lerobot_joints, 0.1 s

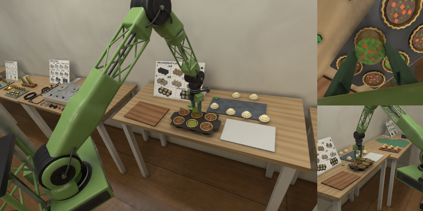R joints -11 51 106 0 23 16, 832 149 86, 0 0 -100, -9 -100 0, 56. Torso joints 816. Base. Camera 264 -588 822, 32 75 -58, 85 -50 -18
{"j1.pos": -10.9, "j2.pos": 51.0, "j3.pos": 106.2, "j4.pos": 0.2, "j5.pos": 22.8, "j6.pos": 15.9, "grip.pos": 54, "t1.pos": 815.7, "forward.pos": 0.0, "left.pos": 0.0, "turn_left.pos": 0.0}

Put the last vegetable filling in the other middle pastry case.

{"j1.pos": -10.9, "j2.pos": 51.8, "j3.pos": 106.1, "j4.pos": 0.2, "j5.pos": 22.2, "j6.pos": 15.8, "grip.pos": 44, "t1.pos": 815.5, "forward.pos": -0.1, "left.pos": 0.2, "turn_left.pos": 0.0}
